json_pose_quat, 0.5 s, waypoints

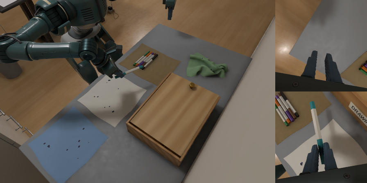R 490 -223 129, 20 42 -88, 91 -42 0, 12. L 428 285 129, 0 0 -100, 40 -92 0, 18. Base. Camera 925 -583 739, -41 43 -80, 78 62 -6
{"right": {"position": [0.490, -0.223, 0.129], "rotation": [0.131, -0.819, -0.520, -0.203], "gripper": 0.012}, "left": {"position": [0.428, 0.285, 0.129], "rotation": [0.000, -0.979, -0.203, -0.001], "gripper": 0.018}, "base": [0.000, 0.000, 0.000]}

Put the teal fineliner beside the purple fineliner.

{"right": {"position": [0.490, -0.224, 0.128], "rotation": [0.132, -0.819, -0.520, -0.203], "gripper": 0.009}, "left": {"position": [0.428, 0.284, 0.129], "rotation": [0.001, -0.979, -0.203, -0.001]}, "base": [-0.007, 0.014, -0.002]}
